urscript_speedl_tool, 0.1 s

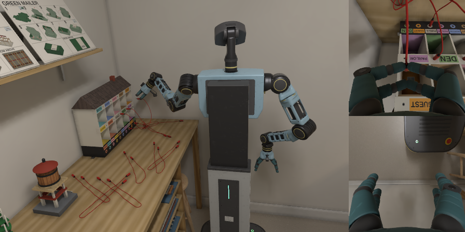R 512 1022 1561, 0 100 0, -96 0 27, 112, tips 19 -66 131, 19 66 131, -19 66 131, -19 -66 131. L -319 607 1976, -69 70 18, -26 0 -97, 2, tips 19 8 109, 19 -10 109, -19 -5 107, -19 5 108. Base. Camera 1681, -3 36 93, 100 8 0

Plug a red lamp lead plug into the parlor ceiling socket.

speedl(in_tool([0.000, 0.000, 0.000, 0.00, 0.00, 0.00]), a=5) # right
rq_move(0) # right
set_thumb([0.000, 0.000, 0.000]) # right
set_index([0.000, 0.000, 0.000]) # right
set_middle([0.000, 0.000, 0.000]) # right
set_ring([0.000, 0.000, 0.000]) # right
speedl(in_tool([0.021, -0.023, 0.112, -0.04, 0.10, 0.02]), a=5) # left
rq_move(255) # left
set_thumb([0.000, 0.000, 0.000]) # left
set_index([0.000, 0.019, -0.010]) # left
set_middle([0.000, 0.013, -0.012]) # left
set_ring([0.000, 0.000, 0.000]) # left
set_base([0.000, 0.000, 0.00])
